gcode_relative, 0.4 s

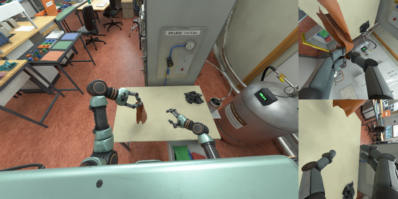R 446 -169 979, 64 53 -56, 59 12 80, 61, tips 0 -40 145, 12 39 146, -12 38 147. L 450 37 1172, 10 -72 -69, 80 -35 48, 0, tips 0 5 145, 12 -2 147, -12 -1 147. Base. Head -3 55. Camera 125 -4 1666, 57 -3 -82, -5 -100 0

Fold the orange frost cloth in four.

T1 G91 G1 X0.4 Y-23.9 Z-0.3 A-7.3 B12.0 C-6.2 S61.9
T2 G91 G1 X-23.0 Y-0.1 Z-6.8 A-0.9 B0.7 C-0.5 S0.0
